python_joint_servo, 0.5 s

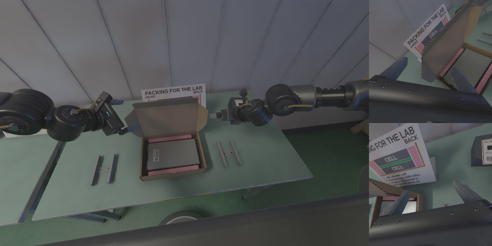R joints 91 54 -113 124 -33 -40 -46, 554 -251 202, 65 25 -72, 17 -97 -18, 110. L joints 108 48 -124 135 -22 -39 -94, 522 162 298, 65 -47 -60, -76 -50 -43, 110. Torso joints 864. Camera 125 -10 704, 62 -8 -78, -13 -99 0
right.servo_j([1.590, 0.942, -1.970, 2.166, -0.575, -0.700, -0.800])
right.gripper.move(0.110)
left.servo_j([1.892, 0.838, -2.158, 2.359, -0.390, -0.683, -1.640])
left.gripper.move(0.110)
torso.move(0.864)

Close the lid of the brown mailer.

right.servo_j([1.591, 0.941, -1.970, 2.166, -0.577, -0.700, -0.798])
left.servo_j([1.798, 0.972, -2.143, 2.375, -0.414, -0.741, -1.380])
